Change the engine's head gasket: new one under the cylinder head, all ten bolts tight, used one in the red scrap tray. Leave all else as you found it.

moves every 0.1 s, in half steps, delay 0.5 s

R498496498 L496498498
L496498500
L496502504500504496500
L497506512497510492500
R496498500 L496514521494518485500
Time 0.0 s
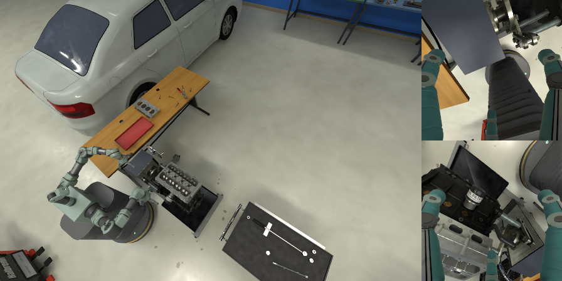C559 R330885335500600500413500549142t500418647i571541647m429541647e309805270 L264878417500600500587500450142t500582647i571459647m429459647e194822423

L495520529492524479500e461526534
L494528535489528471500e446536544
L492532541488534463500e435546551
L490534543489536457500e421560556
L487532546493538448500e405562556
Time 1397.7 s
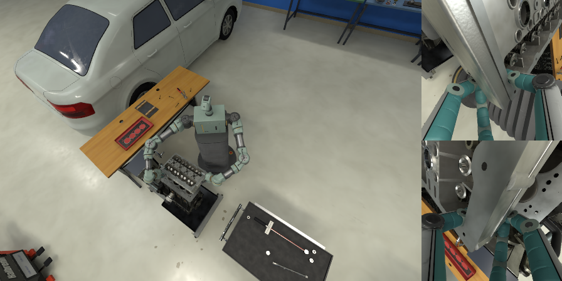C559 R346893395519584551441551438031t500467644i514513649m508518641e339822439 L445895382446573543437432536026t500524644i501484644m496477640e537837402

Re533502452 L503460476
R501474486e528498461
Re523496469
R502456500e519494474 L500446500
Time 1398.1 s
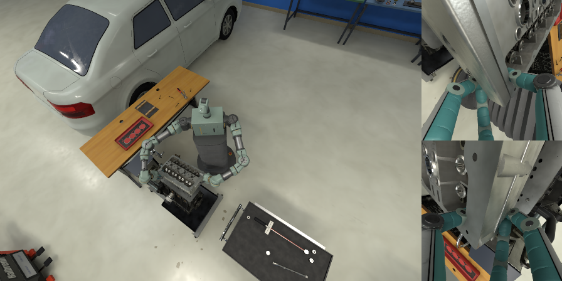C559 R345889397521586547435548441037t500464645i519512651m514515636e338821441 L446892387445573541438431538027t500528645i502485645m497478640e539837403

Ri451467452e519494474
Re523494469
R509460509498500502500 L515470510498500502500 B500500500
hold
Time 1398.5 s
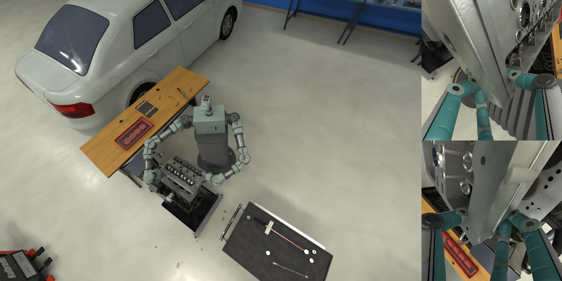C559 R347891398518583552439551439038t500464645i518515651m513517637e340822439 L447893385445573542438431537028t500526645i502484645m496476640e537838403

hold
hold
R500454498501500492500
hold
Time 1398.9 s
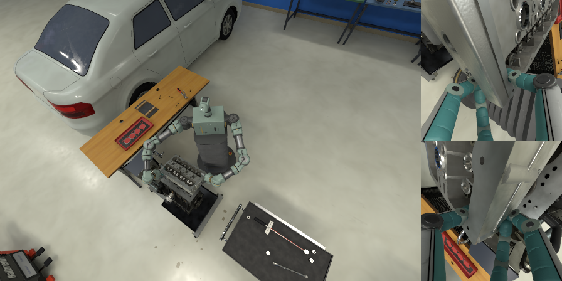C559 R346891398518584551439551439039t500463646i518515652m513518638e339822439 L447893385445573542438432538029t500526645i502483645m496475640e538838403

hold
R504454504
hold
hold
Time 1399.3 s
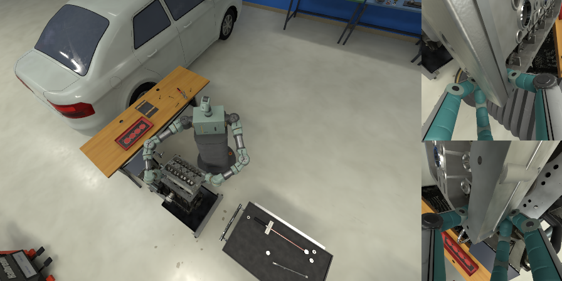C559 R347893398515585551437548438039t500462646i519515652m513517637e338822440 L447896385447574542438433540029t500525644i502483645m497475640e537839403

R497460494 L503456492500494504500
R495462492 L501460488499492506500
R495462490 L499462486497490508500
R495464490503500492500 L499464486497490508500
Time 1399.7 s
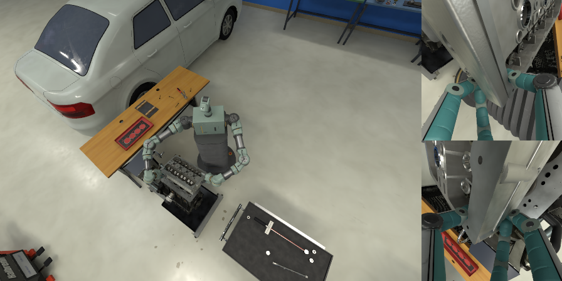C559 R347892398515585551438548438039t500462646i519515652m513517637e338822440 L447896386447574542438433540029t500525644i502483645m497475640e538839403

R495464490 L501464486497490508500
R495466492 L500464484497490508500
R493466493 L498464484497490508500
R493468493 L498464482495490509500
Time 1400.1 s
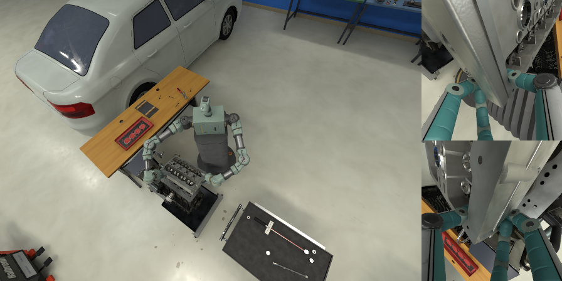C559 R346893398515585551438548438039t500462646i519515652m513517637e339822439 L447897385447574541438433540028t500525644i502484645m497476640e537839403

R493468493503500492500 L498464484495490511500
R493468493 L498464482495490511500
R495468494 L500462484497490510500
R495468494503498492500 L500462482497490508500
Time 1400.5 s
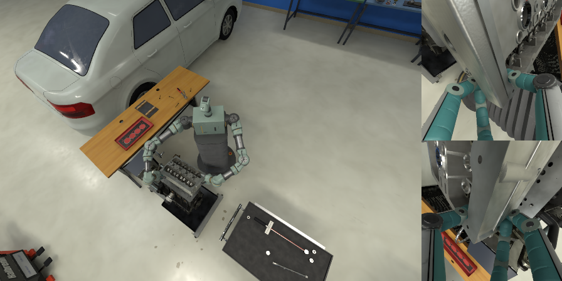C559 R345894396515585551438548439040t500462646i519515652m513517637e341824436 L445900383444574537438432540029t500525644i502483645m497475640e537842404

R498470496 L500462484495488509500
R496470496 L500464484495488511500
R498470496 L500462484495488511500
R500470498505496491500 L502462482495490511500
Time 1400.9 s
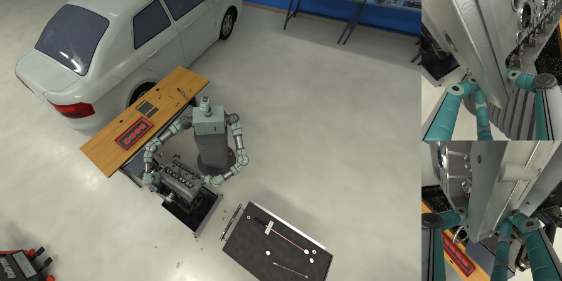C559 R343897393516584551437549439040t500461646i519515652m513517637e343825434 L443902380441573534439432541029t500525644i502483645m497475640e536845404

R502470500 L504464483495490511500
R504470502 L505466485
R507472505 L505468487
R505474508 L505466489
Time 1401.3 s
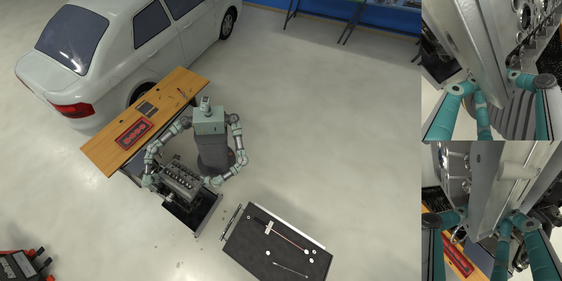C559 R341899391517584551437549440041t500461646i519515652m514517637e346828431 L442905379439573530439432540028t500525644i502483645m497476640e535847405

R503478508 L503466492
R501478510 L503466494
R501480512 L503468494
R501482512 L503468494
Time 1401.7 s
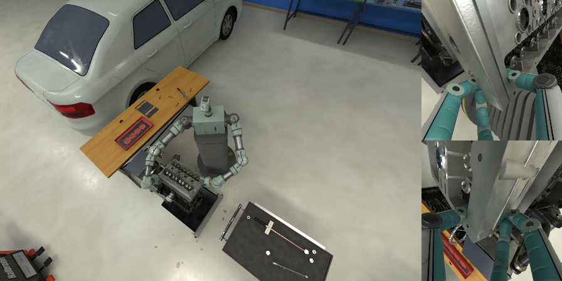C559 R341901390518583553437551441040t500461646i519515652m513517637e349830427 L441907377436572528439431539028t500525644i501484645m496476640e535849405

R501484512e531538485 L501468492494496505500
R501486514e527540487 L501466492
R501488514e527536489 L501468492
Re530522483 L501470492
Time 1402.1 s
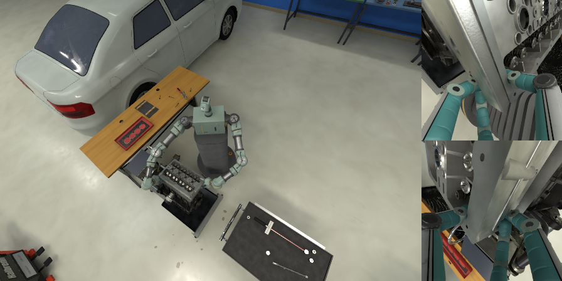C559 R341903389518582554438552441039t500461646i518514652m513516637e352832425 L441910377436571528439430538027t500524643i501483644m496476640e533851406

R501488514e530510479
Rt500532488m513471478e528506479
Re526504479
Re524506481 L501468494
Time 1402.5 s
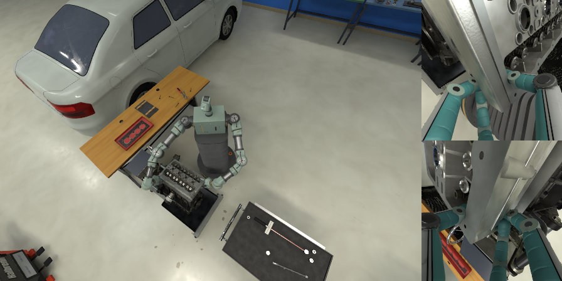C559 R341903389518583553438551440038t500459645i518512652m512515637e353836425 L441912377435571528440430538026t500523643i500484644m495477640e533852406

Re522504484
Re522504484
Re522502482
Re524502479
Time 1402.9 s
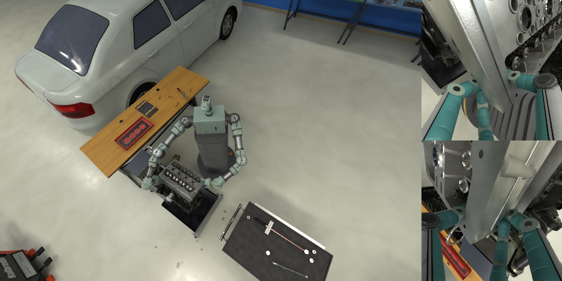C559 R341903389518583553438551440038t500458645i518511651m512514637e354838425 L441912376435572527439431539025t500524643i500485644m495478640e532852406

Re524502481
hold
hold
R501488512
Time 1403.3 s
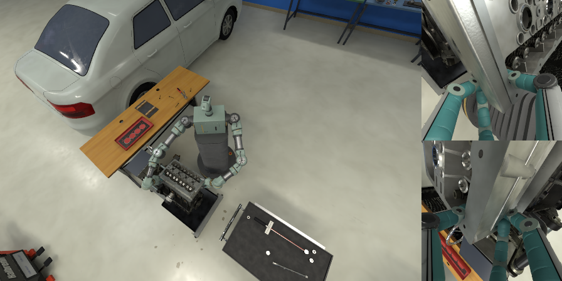C559 R341903389518583553438551440038t500458645i518511651m512514636e354838425 L441912376436572527439431539025t500524643i500485643m495478640e532852406

L502468496 B501499500
R504488516 L504468500 B503498500
R506488519i452473453 L506468503 B505497500
R508488523 L511468507 B506496500
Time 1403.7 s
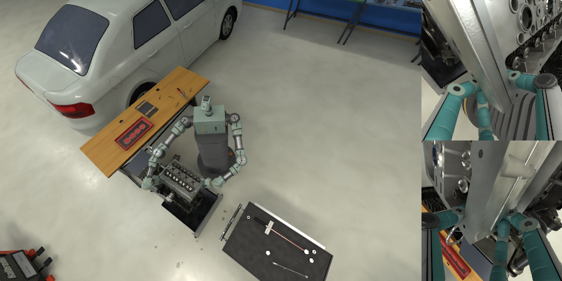C559 R341904389518583553438551440038t500458645i518511651m512514636e354838425 L441912376436572526439431539025t500524643i500485643m495478640e532852406

R511488525 L513468511 B508494500
R513488529 L516468514 B510493500
R515488533 L518468518 B512492500
R516488535 L520468520i474530467 B512492500
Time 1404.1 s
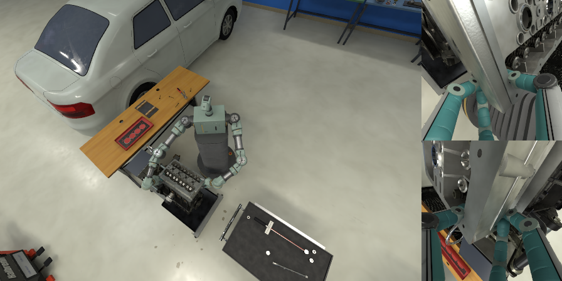C559 R341904389518583553439551440038t500457645i517510651m512513636e354838424 L441912376436572526439431539025t500524643i500485643m495478640e532852406

R518488536502498496500 L520468522 B513491500
R520488536 L522468522 B514490500
R520488538 L523468524 B515490500
R520488536 L523468524 B514490500
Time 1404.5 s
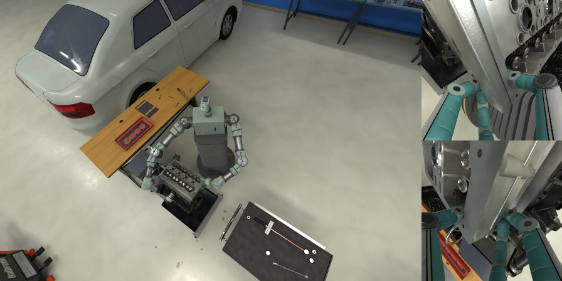C559 R341904389518583553439551440038t500457645i517510651m512513636e347838426 L441912376436572526439431539025t500524643i499485643m494478640e534852403

R518488536 L522468522 B514491500
R518488534 L522468522 B513491500
R517488532 L520468520 B513491500
R515488531 L520468516 B511492500
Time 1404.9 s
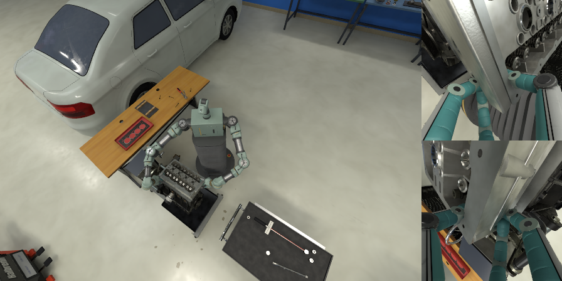C559 R341904389517583552439551440037t500457645i517510651m512513636e335837427 L441912376436572526439431539025t500524643i499485643m494478640e537852398

R513488527 L516468514 B510493500
R510488523 L513468511 B508494500
R508488519 L513468507 B507495500
R506488515 L508468503 B505497500
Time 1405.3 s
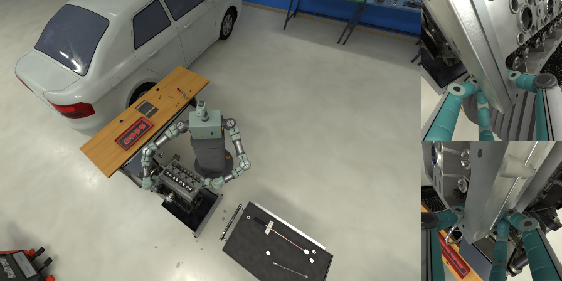C559 R341904389517583552439551440038t500457645i517510651m512513636e329836427 L441912376436572526439431539025t500524643i499485643m494478640e539852396

hold
hold
hold
R503494506500500500500t500519496i468483480m511485488 L508476503500500500500
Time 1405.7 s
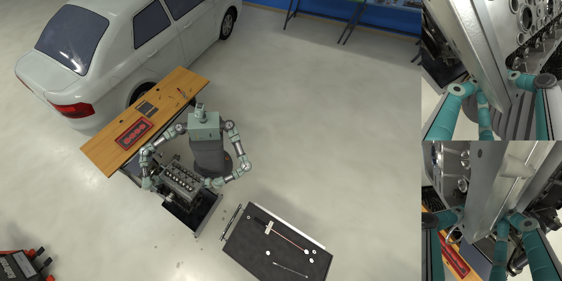C559 R341904389517583553439551440038t500457645i517510651m512513636e323835427 L441912376436572526439431539025t500524643i499485643m494478640e540852393

Rt500502500i496498499m501498499
Rt500498500i501500500m499500500
Rt500497500i501501500m497501501
Rt500497500i501501499m496501501
Rt500494500i505503497m486505504
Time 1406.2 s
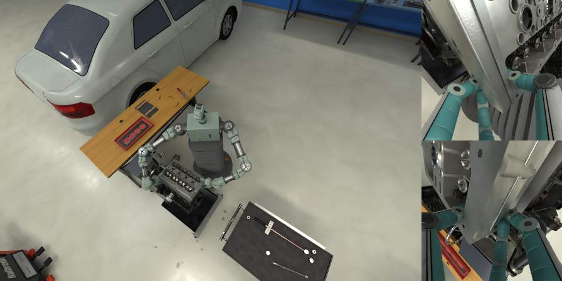C559 R341904389517583552438551440038t500457645i517510651m512513636e322835427 L441912376436572526439431539025t500524643i499485643m494478640e541852392

Rt500484501i518510494m460510508
R504496504t500478501i532518492m446518507
Ri525514496m436516502
Rt500494500i513507499m467507501
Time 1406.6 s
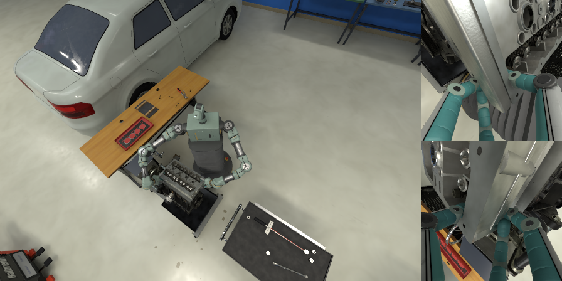C559 R341904389517583552438550440043t500454645i521512652m511514636e322835427 L442913377437573527438432540024t500523643i500486643m494479639e541851392

Rt500502500i502501501m492499501
Rt500505500m506496502
Rt500506500i498499501
Rt500507500m503498501
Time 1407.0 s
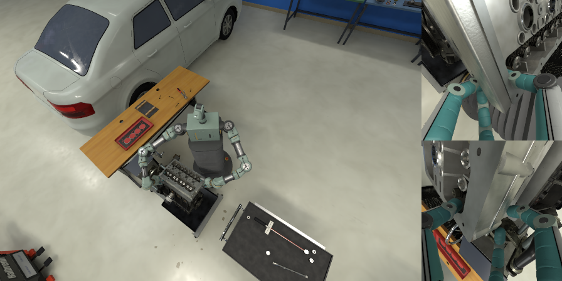C559 R341904389518583553439551440086t500435647i541524646m470526645e322835427 L442913377437573527438432540024t500523643i500486643m494479639e541851392

Rt500507500
Rt500507500
Rt500506500
hold
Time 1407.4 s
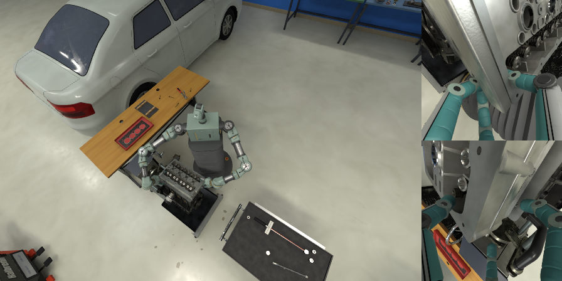C559 R341904389518583553439551440103t500434647i548528646m450529646e322835427 L442913377437573527438432540024t500523643i500486643m494479639e541851392

hold
hold
hold
hold
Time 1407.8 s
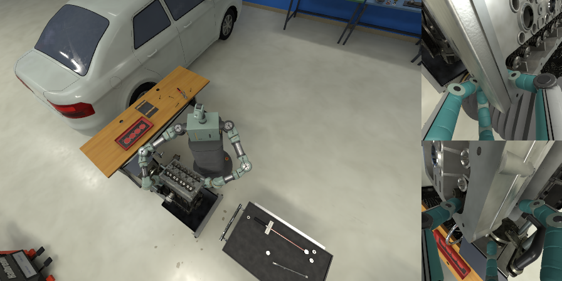C559 R341904389518583553439551440094t500443647i547527647m453527647e322835427 L442913377437573527438432540024t500523643i500486643m494479639e541851392

hold
hold
R504494504
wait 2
R506498503494498497500t500497500i503501500m498501500
R510502503489496493500
R512508503485494490500i502501500m498501500
R514510503485492488500
R514510503485492488500
R514508503485494490500
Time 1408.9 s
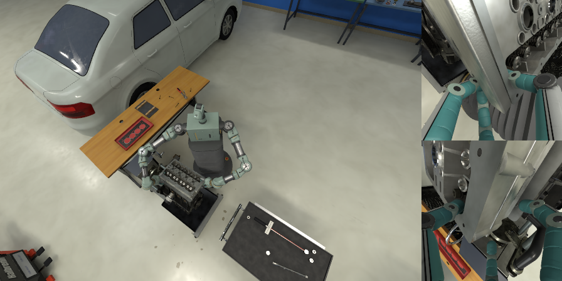C559 R341904389518583553439551440092t500446647i547527647m453527647e322835427 L442913377437573527438432540024t500523643i500486643m494479639e541851392

R508504503489496493500
hold
hold
hold
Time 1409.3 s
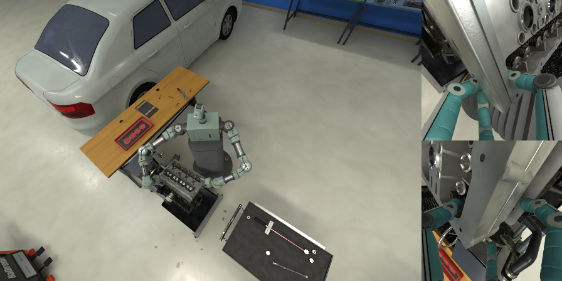C559 R343905389520586547443550434096t500444647i549528647m451528647e321836430 L442913377437573527438432540024t500523643i500486643m494479639e541851392

Rt500505500i497498500m503498500
Ri496498500m504498500
Rt500505500i496498500m504498500
Rt500503500i496498500m504498500
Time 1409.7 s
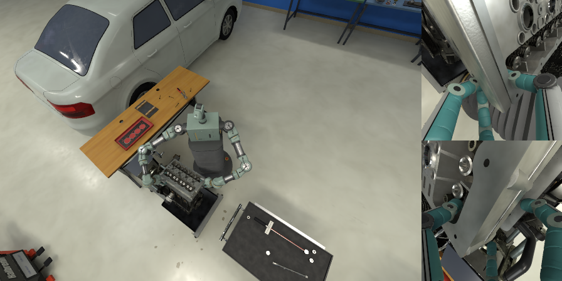C559 R344907389524588542448548429097t500444647i549528647m451528647e320837432 L442913377437573527438432540024t500523643i500486643m494479639e541851392

Rt500504500i496498500m504497500
Rt500504500i496498500m504497500
Rt500505500i496498500m504497500
Rt500505500i496498500m504498500
Rt500505500i496497500m504498500
Rt500505500i496497500m504498500
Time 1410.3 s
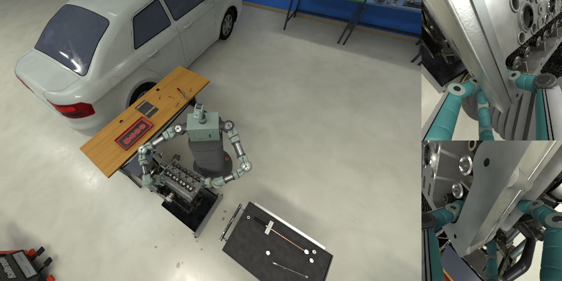C559 R344907389524588542448548429086t500450647i544525647m456526647e320837432 L442913377437573527438432540024t500523643i500486643m494479639e541851392

Rt500505500i496497500m504498500
Rt500499500i495498500m504498500
Ri495498500m504498500
R502496502i495498500m504497500
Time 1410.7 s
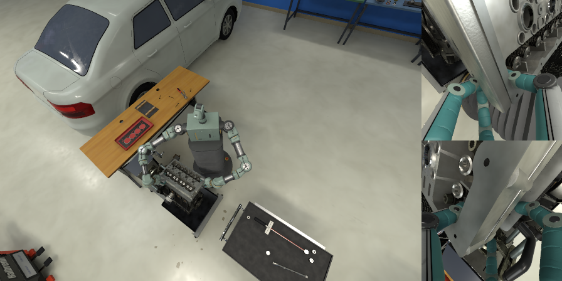C559 R344907389524588542448548429075t500455647i540523647m460523647e320837432 L442913377437573527438432540024t500523643i500486643m494479639e541851392

Ri495497500m505497500
Ri495497500m505497500
Ri495497500m505498500
Ri495497500m505498500
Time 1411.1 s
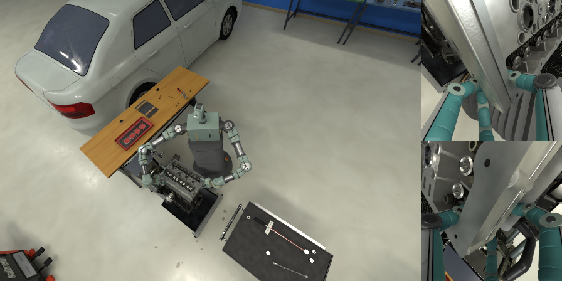C559 R344907389524588542448548429066t500457647i535520647m465520647e320837432 L442913377437573527438432540024t500523643i500486643m494479639e541851392

Ri495497500m505497500
Ri495497500m504497500
Ri495497500m504497500
Ri495497500m500499500
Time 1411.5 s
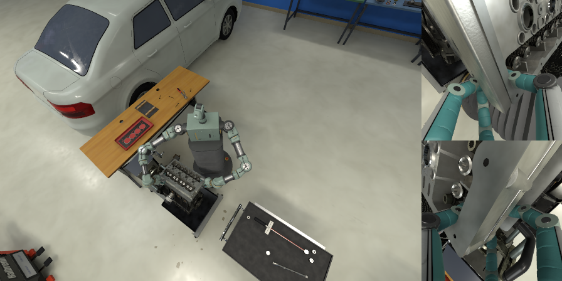C559 R344907388524588542448548429059t500456647i529517647m470517647e320837432 L442913377437573527438432540024t500523643i500486643m494479639e541851392

Ri495497500
Ri495497500m500500499
Ri495497500
Ri495497500
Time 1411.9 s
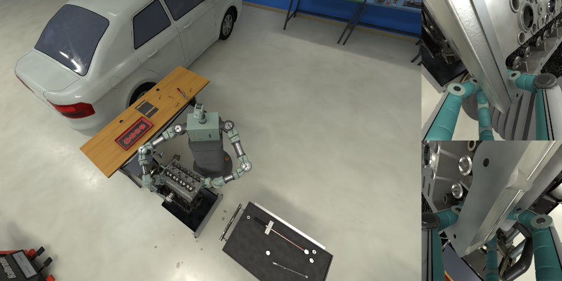C559 R344907388524588542448548429051t500456647i523514647m475515647e320837432 L442913377437573527438432540024t500523643i500486643m494479639e541851392

Ri495497500
Ri494496499
Ri494496499
Ri494495499
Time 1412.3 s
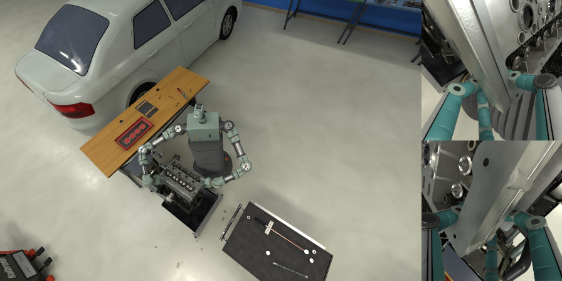C559 R344907388524588542448548429047t500456647i518510647m474515647e320837432 L442913377437573527438432540024t500523643i500486643m494479639e541851392

Rt500507499i490493494m508495497
Rt500522494i475484481m525485487
Rt500534488i463478465m537478474
Rt500534486i460476459m539476470
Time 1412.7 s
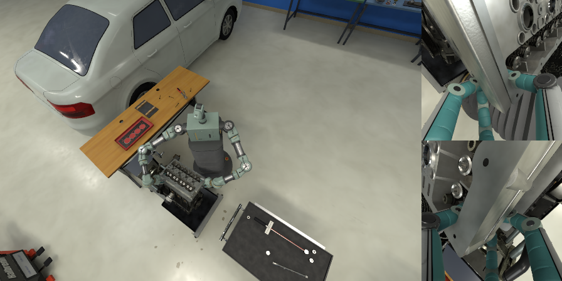C559 R344907388524588542448548429044t500456647i513509648m474515647e320837432 L442913377437573527438432540024t500523643i500486643m494479639e541851392

Rt500529489i461475459
Rt500524491i462475461m538475469
Rt500522493
hold
hold
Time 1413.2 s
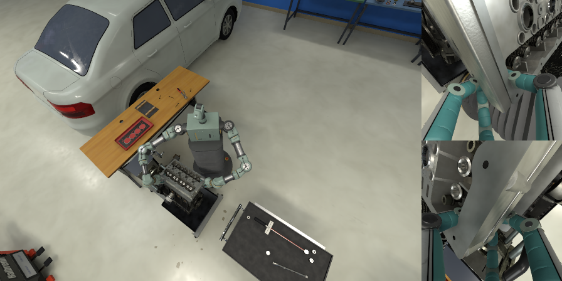C559 R345907388524589540448546428034t500466643i512509647m478515646e319837433 L442913377437573527438432540024t500523643i500486643m494479639e541851392

R498486504i462477462m537476469 L506468495
R498480504 L506462495
R498474504 L506456495
R498470504t500523491i463476463m536476471 L506450495
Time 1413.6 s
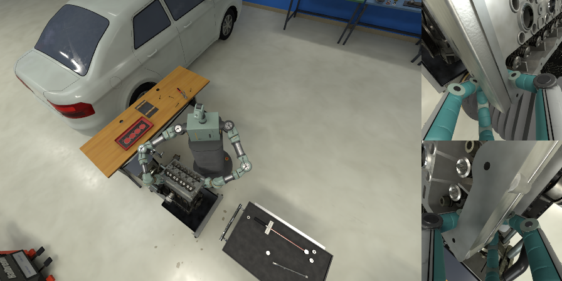C559 R345908388523590537448544427031t500468643i511508647m479515646e319837434 L442913377437573527438432540024t500523643i500486643m494479639e541851392

R498466502 L506444495500498504500
R498460502512500497500 L506440495
R498456502 L506436495500498504500
R498452502512500497500i462474461 L508436495
R498448502512500497500 L508436495498498504500
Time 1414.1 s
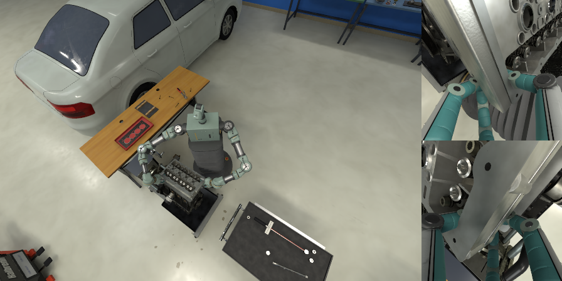C559 R345907388523590538448544427031t500469643i511509647m479516646e318837435 L442913377438573527438432539024t500523643i500486643m494478639e541851392

R498446502512500497500 L510436495498498504500
R498444502512500497500 L510436495
R498444502514500497500 L508436497500498504500
R498446502 L508436495
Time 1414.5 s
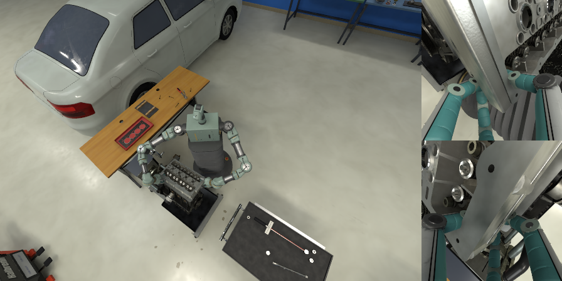C559 R345907389524589539448545428032t500474642i512512648m480520647e318836435 L442910378438573529437432538025t500523643i500485644m494478640e541849391

R496448500 L508438495
R498452500
R498456500510500497500
hold
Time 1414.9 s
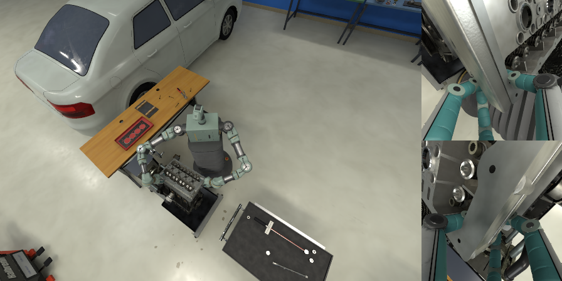C559 R345904389525588540448547429032t500474642i512513648m480521647e318835435 L442908378439574529437432538025t500523643i500485644m494478640e542847391

hold
hold
R496454500 L507446493
R494450499 L505442489499500506500
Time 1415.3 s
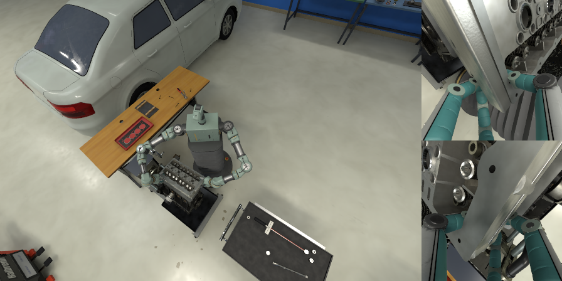C559 R345903389525588541448548429032t500475642i512513648m480521647e318834435 L442906378439573530437432537025t500523643i500485644m494478640e542846390

R491448495512500497500 L503442486
R489450493 L500444482
R487454491 L498448480
R487458489510502497500 L496448478
R485458490 L496448478496500504500
R487458491 L496448476
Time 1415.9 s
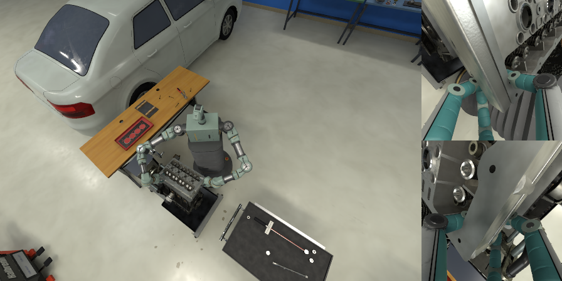C559 R345902389525588541448548429032t500475642i512513648m480521647e318834435 L441905377439573531437432537025t500523643i500485644m494478640e541845390

R487458491 L496446476
R487458491510500497500 L496446478
R487458489 L496446478499500506500
R487458489510502497500 L498448478
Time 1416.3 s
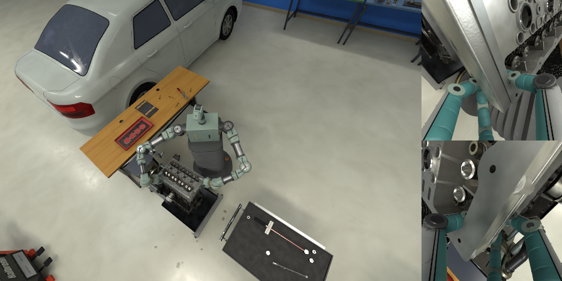C559 R343901387526587541447548430032t500475642i512513648m480521647e318834434 L440904375439573531437432537025t500523643i500485644m494478640e538845389

R485458492 L496448478
R485458492 L496448478
R485458492 L496446478496498504500
R487458491510500497500 L496446478
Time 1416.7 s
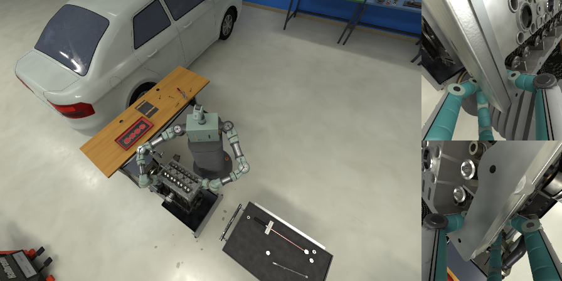C559 R341901385526587541447549431032t500475642i512514648m480521647e319834432 L437904372440573532437432538025t500523643i500485644m494478640e535845388

hold
L505448489497498506500
hold
R498458504
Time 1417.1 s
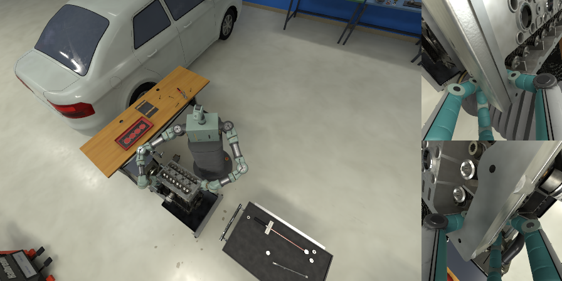C559 R339901383527587541446549431032t500475642i512514648m480521647e320834431 L435904370440573533437432538025t500523643i500485644m494478640e532845387

hold
hold
hold
R496464504 L505454491
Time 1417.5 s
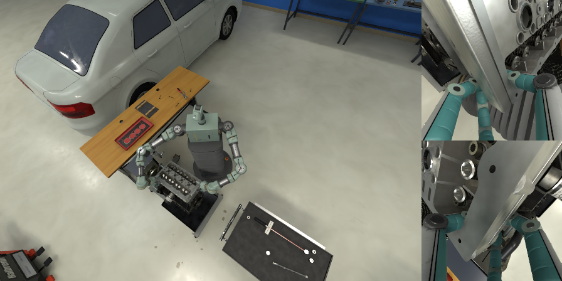C559 R337901382527587541446549431032t500475642i512514648m480521647e320834430 L434903368441574533437432538025t500523643i500485644m494478640e530844386

R494468505510500499500 L505460491497500506500
R494472505 L505464491
R494474503 L505466493
R496474502 L505462493
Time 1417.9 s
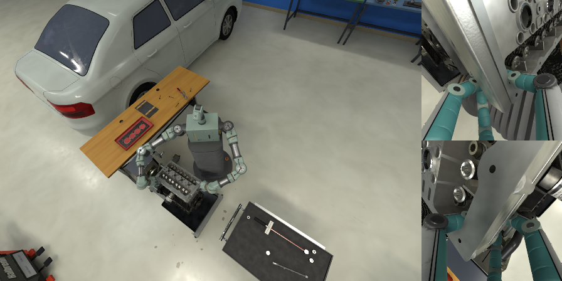C559 R338900382527587541446549431032t500475642i512514648m480521647e320834430 L434903368441574533437432539025t500523643i500485644m494478640e530844386

R498474502510500497500 L507462493
L507460491
hold
hold
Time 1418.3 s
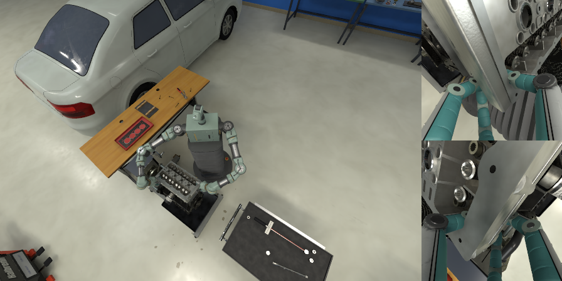C559 R337902382527587541446548431033t500475642i512514648m480522647e320834430 L433905368441574533438432539025t500523643i500485644m494478640e529845386

hold
hold
R498464502 L508454497
R498468500 L508458497499496506500
